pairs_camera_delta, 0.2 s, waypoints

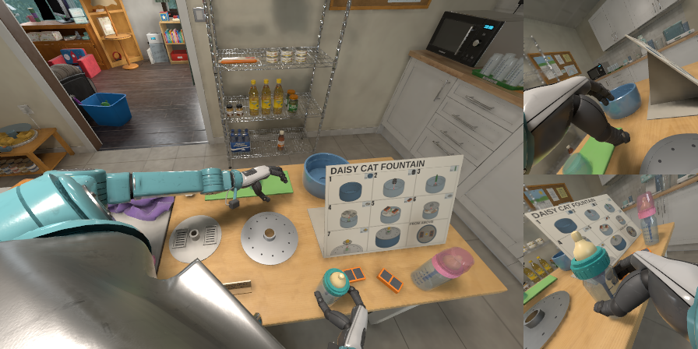R 180 304 531, -35 -28 89, 92 -27 28, 50, tips 15 12 124, 21 77 125, 4 78 125. L 45 49 685, 59 53 61, -64 76 -4, 70, tips 15 -5 125, 24 -89 125, 6 -89 125. Base. Head 40 45. Camera 647, 0 -71 -71

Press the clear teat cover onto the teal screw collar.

R: position x=+0 y=+0 z=+0 rotation rx=+0.1 ry=+0.0 rz=+0.0 grip=-15 thumb thumb_x=+2 thumb_y=+38 thumb_z=-10 index index_x=-1 index_y=-22 index_z=-5 middle middle_x=+1 middle_y=-13 middle_z=-3 | L: position x=-15 y=-17 z=+22 rotation rx=-6.0 ry=-9.2 rz=-13.5 grip=+1 thumb thumb_x=+0 thumb_y=+0 thumb_z=+0 index index_x=+0 index_y=+0 index_z=+0 middle middle_x=+0 middle_y=+0 middle_z=+0 | base forward=+0 left=+0 turn_left=+0.0
